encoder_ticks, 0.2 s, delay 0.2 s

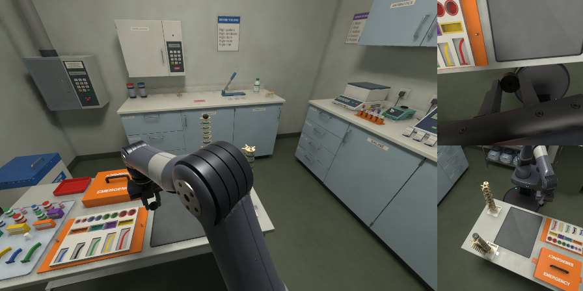R joints -34 35 69 0 77 23, 475 283 232, 0 0 -100, 20 -98 0, 30. Torso joints 433. Base. Head -12 32. Camera 28 135 740, 83 -18 -53, -21 -98 0
1659,2442,2834,2048,2919,2307,30,433,0,0,2048,1907,2412

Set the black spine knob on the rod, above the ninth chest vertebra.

1746,2375,2834,2047,2986,2221,21,433,0,0,2048,1907,2413
